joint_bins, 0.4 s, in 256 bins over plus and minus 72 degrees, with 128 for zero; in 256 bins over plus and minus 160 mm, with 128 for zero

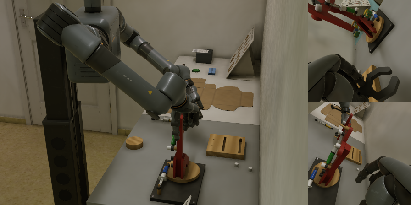R joints 32 124 -70 119 -20 39 84, 390 -359 303, -1 0 -100, 51 86 0, 34, tips 17 11 123, 27 81 125, 6 44 75, -13 41 66. L joints 8 64 -46 120 66 -23 -55, 468 147 116, 45 -12 -88, -7 98 -17, 15, tips 17 -31 123, 25 -63 125, 6 -63 124, -14 -43 56. Torso joints 759. Base. Camera 369 -1486 907, -6 91 -41, 100 6 -1

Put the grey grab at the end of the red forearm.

128 128 128 128 128 128 128 92 128 128 128 128 128 128 128 128 128 128 128 128 82 113 133 146 70 155 111 3 128 128 128 128 128 128 128 128 128 128 128 128 128 128 128 128
